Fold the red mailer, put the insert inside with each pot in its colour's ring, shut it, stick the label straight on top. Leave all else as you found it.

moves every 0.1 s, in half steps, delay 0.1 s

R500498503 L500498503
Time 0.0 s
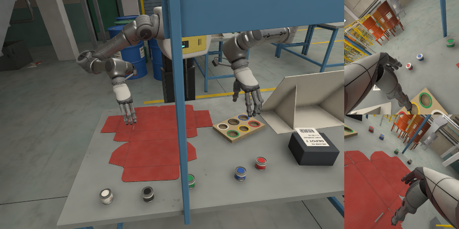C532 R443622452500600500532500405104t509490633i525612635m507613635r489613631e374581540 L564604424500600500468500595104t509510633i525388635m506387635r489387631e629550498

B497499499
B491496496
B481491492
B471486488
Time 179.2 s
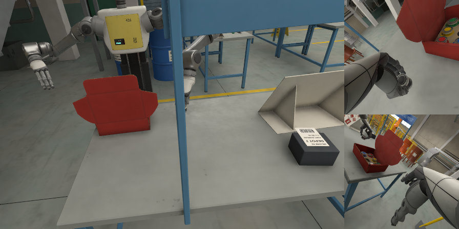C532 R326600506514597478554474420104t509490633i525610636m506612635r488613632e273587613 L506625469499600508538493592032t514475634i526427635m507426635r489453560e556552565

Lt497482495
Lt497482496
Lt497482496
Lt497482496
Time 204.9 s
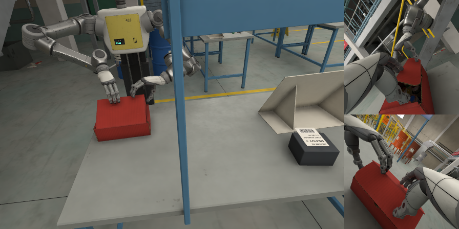C532 R421613478510597478540475412075t511505634i525597636m506595635r489596631e323539522 L454613483444580478574560530074t511494634i525405636m506403635r489404631e528613578

R500504493494500498500i500496500m500495500r500495500 L538466593493498520500
R501508486495500496500t500503500i500503500m500495500r500495500 L529486609491500526500
R501514478495500496500t500505500i499497500m500499500r500495500 L523494611490502527500
R500520480494500498500t500505500 L515494611487502531500
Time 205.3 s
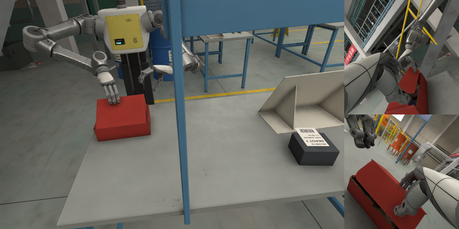C532 R421614475511596474539472412063t512510634i525591636m506589635r489589631e322542523 L463604500436572473566570527076t511495634i524403636m506403635r489402631e535616596

R499524492494500498500t500506500i500494500m500500499r500497500 L510492602489502529500
R498528506500500500500t500507500i500496500m500498500r499497500e506520499 L504494565493502520500
R497526515504500501500t500507500e507508498 L499496524
R497520510t500506499i500496499r500498500e507504498 L498500503
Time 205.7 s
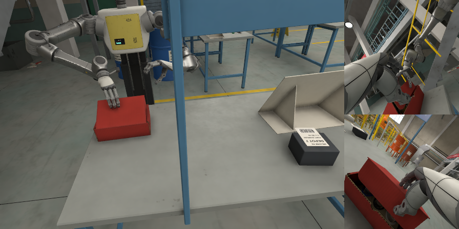C532 R421619473512595472539469413060t512512634i525589636m506588635r489585631e323547523 L465602519424557468553582521076t511495634i525403636m506403635r489402631e532623618

R499510504503500502500t499504499m500497499e500504500
Rt499504500m500498500e500502500
Rt499505500
Rt500505500i500497500
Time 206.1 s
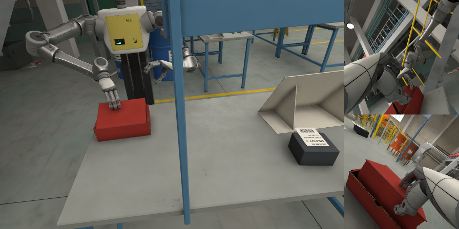C532 R421621474511596474539471413058t512513634i525588635m506588635r489583631e323548523 L465603519423556469552583521076t511495634i525403636m506403635r489402631e532624618

Rt500504500 L499498502
Rt500504499
Rt500504499 L497498500
Rt500504499
Rt500504500
Rt500503500i500498500m500499500
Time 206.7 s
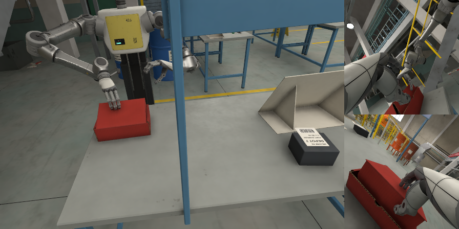C532 R421621474511596474539471413058t513513634i525587635m506588635r489583631e323548523 L465602519423556469552583521076t511495634i525403636m506403635r489402631e532624618

Rt500501500i500499500
R496498512506498502500 Lt501495500i500502499m500504500r500504500
R494496528517498507500t500501500 Lt501492500i500506499m500507500r500508500
R494498538524500511500t500504500i500497500 Lt502489500i500509500m500510500r500510500
R497504538528500513500t500501500i500499500r500505500e523450489 Lt502489500i500510500m500510500r500511500
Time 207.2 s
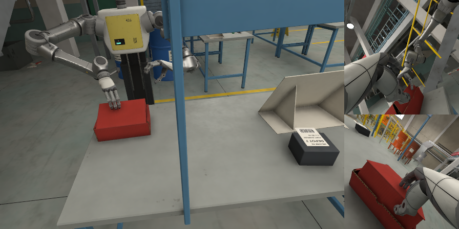C532 R421621477510597479540477411059t513514634i525588635m506589635r489583631e323545522 L465603519423556469552583521069t512491634i524406635m506406635r489406631e532624618

R502514531526500512500e529456487 Lt502489500i500510500m500511500r500511500
R503516520518500509500i500499501e527476490 Lt501491500i500510500m500511500r500511500
Re514492495 Lt499500500i500501500m501500500r500504500
R498502503503500502500 L498498503t500489498i500507499m500503499r500503500
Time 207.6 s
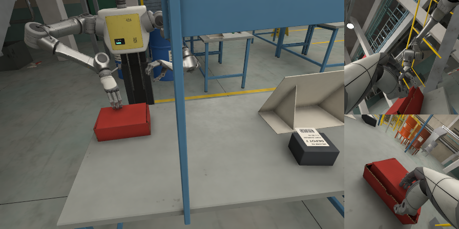C532 R421623484502600496541495409057t513515634i525588635m506588635r489588631e328537520 L465602519423556469552583521043t514478634i524418635m506420635r489420631e531623618

Ri500499500 Lt500501500i500501500m500502500
Lt500498500i500504500m500505500
Ri500499499 Lt500496500i500503500m500501500
R500502503502500501500 Lt500501501i500500501m500501500
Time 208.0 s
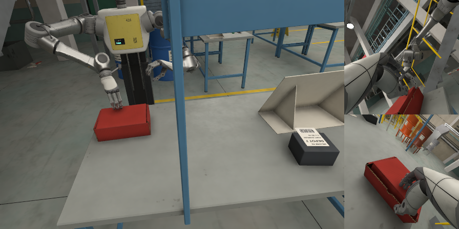C532 R420624484501600497541497409057t513515634i525588636m506587635r489588631e329537520 L465602519423556469552583521037t514475633i525422635m506423635r489423631e531624618

R501506506506500502500 L499498502t500499500i500501500m500501500
R501514506i500499500 Lt501487497i500508498m500506499
R499522504 Lt500501500i500501500m500501500
R499520504
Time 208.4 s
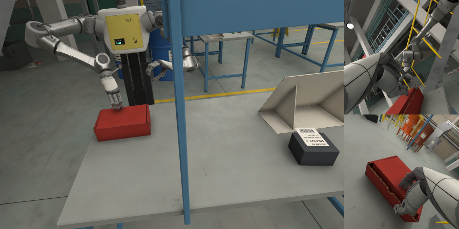C532 R421625484500600500541499409056t513515634i525587635m506587635r489588631e330537520 L465602519423556469552583521029t515471633i525426635m507425635r489423631e531624618

Ri500501500m501500500 L499498502m500497501
R498502503
hold
Ri500500501m500501501
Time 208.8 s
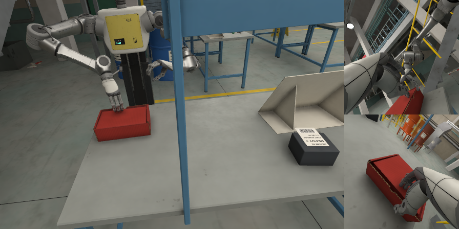C532 R421628485500600499541499409056t513515634i525587635m507587635r489588631e330539520 L465602519423556469552583521034t514474634i525424635m507424635r489423631e532624618

R499486502t501504500i500496500m500497500r500496500
R499462502502500501500t501505500i500495500m500493500r500495500
R501432498502504501500i500495500m500495500r500495500e502442501
R506408495504510501500t501504500i500495500m500495500r500495500e513422502
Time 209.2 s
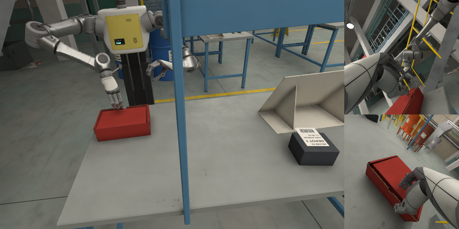C532 R421623484500600500541500409048t513518634i525583635m507583635r489584631e329537520 L465602519423556469552583521034t514475634i525424635m507424635r489423631e532624618

R519400487507516500500i500495500m500496500r500495500e529414501
R529402474507522500500t500503500m500496500
R536406464509526502500t500499500i500499500m500501500
R539408464509526502500t500509499i500495499m500498500
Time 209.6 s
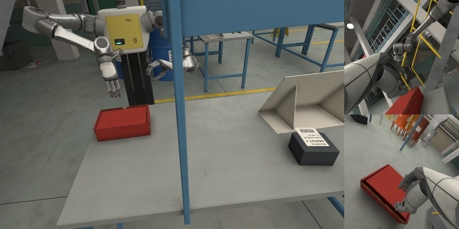C532 R425603480501600505528504404040t514522634i525578635m507578635r489579631e334520520 L465602519423556469552583521034t514475634i525424635m507424635r489423631e532624618

R539406464509526502500t500501500i500499500m500499500e565436503
R537406467509526502500t500502500i500499500m500499500
R537404467509526502500t500498501i500502501
R534408468510526503500
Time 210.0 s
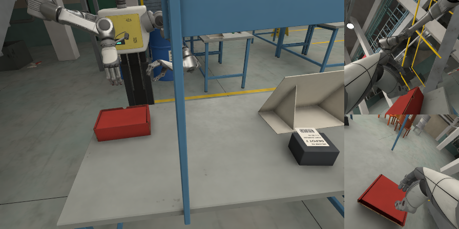C532 R434584473502599512509512401036t514524634i525576635m507578635r489579631e347507521 L465602519423556469552583521034t514475634i525424635m507424635r489423631e532624618

R533408465510526503500i500501500
R536408464510524500500e578470508
R528430476507518500500
R512466491
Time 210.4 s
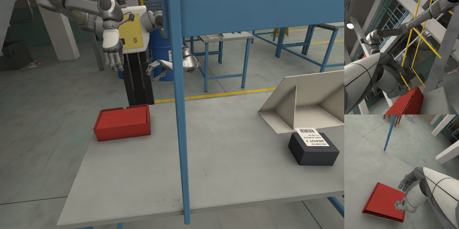C532 R442565465504598520491521403038t514524634i525577635m507578635r489579631e360499523 L465602519423556469552583521034t514475634i525424635m507424635r489423631e532624618

hold
hold
hold
hold
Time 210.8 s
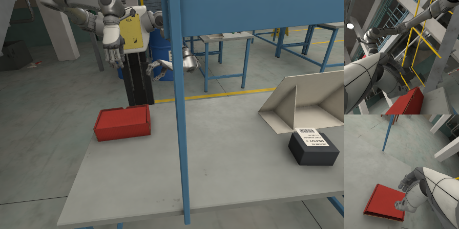C532 R442563465504598521489521403038t514524634i525577635m507578635r489579631e364498523 L465602519423556469552583521034t514475634i525424635m507424635r489423631e532624618

hold
R496498502
hold
hold
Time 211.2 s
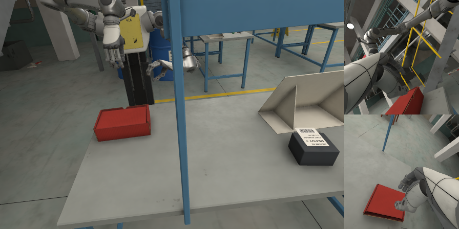C532 R442563464504598520489521403038t514524634i525577635m507578635r489579631e364498523 L465602519423556469552583521034t514475634i525424635m507424635r489423631e532624618

hold
R498496503
hold
B502504501
B505510504
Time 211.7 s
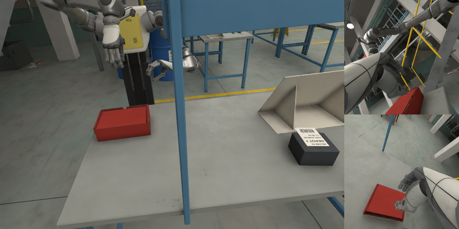C532 R442562465504598520489521403038t514524634i525577635m507578635r489579631e364497523 L465602519423556469552583521034t514475634i525424635m507424635r489423631e532624618

B509516506
B513522508
B516529511
R502500501 L502500501 B519535513
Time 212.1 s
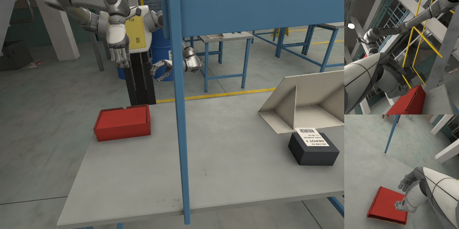C532 R451562462504598520491521403038t514524634i525577635m507578635r489579631e372498519 L473602517424556467552583522034t514475634i525424635m507424635r489423631e538624617

B522540515
B525545517
B527550519
B529553520
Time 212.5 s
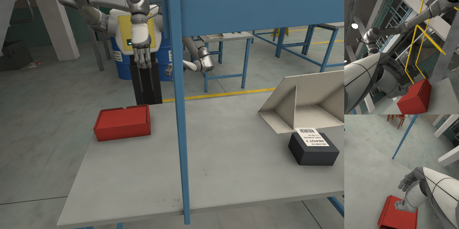C532 R476562456503598521495521402038t514524634i525577635m507578635r489579631e395498510 L496602512425556464551583524034t514475634i525424635m507424635r489423631e556624615

B531557521
B533560522
B534562523
B535564524
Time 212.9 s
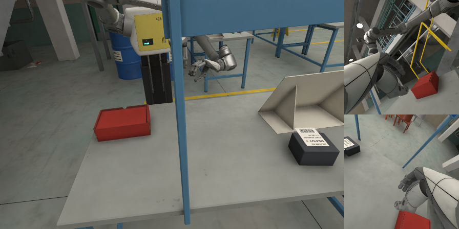C532 R512563449501598521501521402038t514524634i525577635m507578635r489579631e428498498 L529602506428556460549583527034t514475634i525424635m507424635r489423631e583624612

B535565524
B535565524
B534564524
B533563523
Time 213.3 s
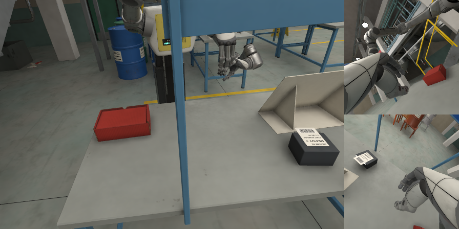C532 R555563444500598521508521402038t514524634i525577635m507578635r489579631e466498487 L567603502431556455547583530034t514475634i525424635m507424635r489423631e613624612

B533561523
B532558522
B530556521
B528552519
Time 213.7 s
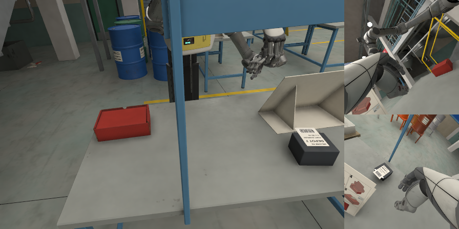C532 R595562442498598521514521403038t514524634i525577635m507578635r489579631e504497479 L603602501434556450545583534034t514475634i525424635m507424635r489423631e641624614

B526547517
B523542516
B521538514
B518531512
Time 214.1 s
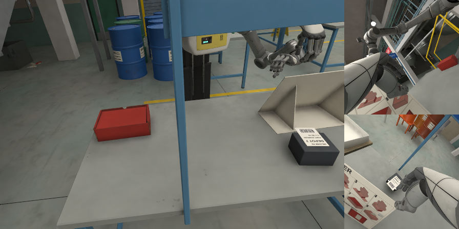C532 R626563442497598521519521404038t514524634i525577635m507578635r489579631e533497474 L631603501437556447543583536034t514475634i525424635m507424635r489423631e664624616

B514525510
B510519507
B507513504
B504507502
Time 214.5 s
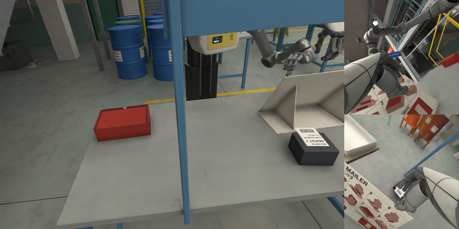C532 R644563443496598521522521405038t514524634i525577635m507578635r489579631e550497472 L647603502438556445542583537034t514475634i525424635m507424635r489423631e676624618

hold
hold
hold
hold
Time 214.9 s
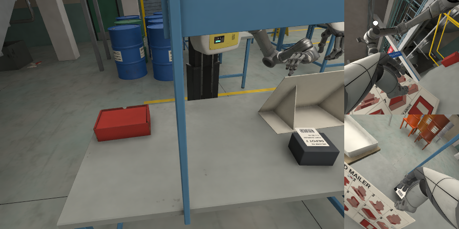C532 R646562443497598520523521405038t514524634i525577635m507578635r489579631e552497472 L649602502439556444542583537034t514475634i525424635m507424635r489423631e678624618

hold
R523522502502506501500t501503500i500498500m500498500r500498500
R549544501504510501500t501505500i500495500m500495500r500495500
R562556503506512502500
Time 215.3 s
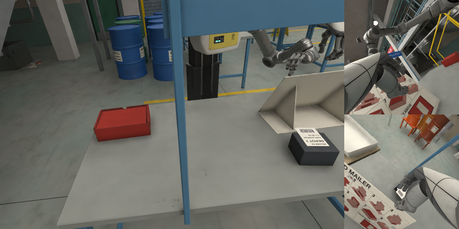C532 R648564443497598521521521405037t514524634i525577635m507578635r489578631e555499472 L649602502439556444542583537034t514475634i525424635m507424635r489423631e678624618

R559556504505512504500t500503499i500498500m500499500r500496500
R548552508502510501500t501513497i499494498m500497499
R533548512500508500500t500502500i500499500m500499500
R515542516t500507498i500495499m500497499
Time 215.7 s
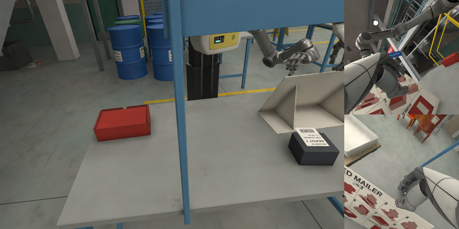C532 R661576444496597526513526404025t515532633i525572635m507574635r489573631e571510476 L650603502438556444542583537034t514475634i525424635m507424635r489423631e678624618

R502538521t499494502i501502501m500500501e510518503
R496536522t499495501e502508501
R493530520i500503501
R495518514
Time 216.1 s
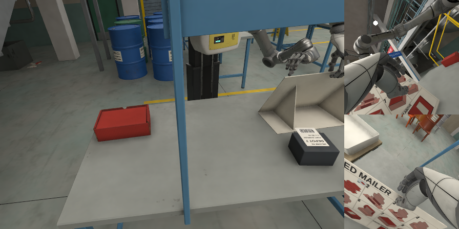C532 R663585448497597525511525404024t515532634i525571635m507572635r489572631e574513477 L649602502439556444542583537034t514475634i525424635m507424635r489423631e678624618

hold
hold
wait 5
Rt501504500i500496500m500496500r500497500
Rt501505500i500494500m500494500r500495500
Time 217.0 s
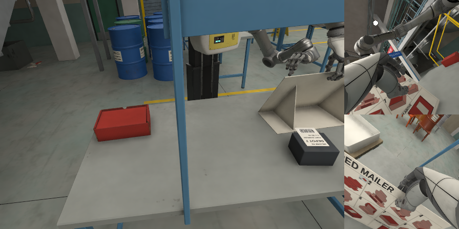C532 R663587449497597525511525404027t515529634i525572636m507572636r489572631e573514477 L649602502439556444542583537034t514475634i525424635m507424635r489423631e678624618

Rt501505500i500494500m500494500r500495500
Rt501504500i500494500m500494500r500495500
Rt501504500i500494500m500494500r500495500
Ri500494500m500494500r500495500
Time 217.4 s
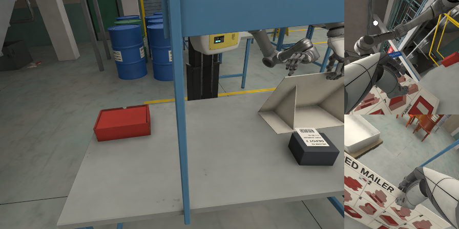C532 R663587449497597525511525404014t516535634i525565636m507565636r489567631e573514477 L649602502439556444542583537034t514475634i525424635m507424635r489423631e678624618

Rt501504500i500494499m500494499r500495500
Rt501504500i500494499m500494499r500495500
Rt500501500i500499500m500499500r500494500
Rt500505498i499498499m500500499r500493500
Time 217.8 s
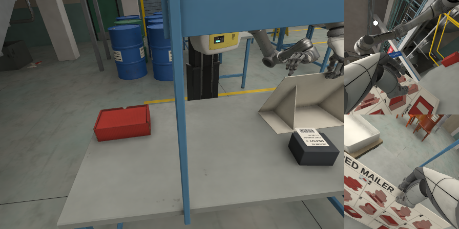C532 R663587449497597525511525404003t517538634i525557635m507558635r489560631e573514477 L649602502439556444542583537034t514475634i525424635m507424635r489423631e678624618

Rt501513495i498494497m500498498
Rt502521491i498489495m499495497r500496498
Rt502520492r500495497
Rt501519493r500494497
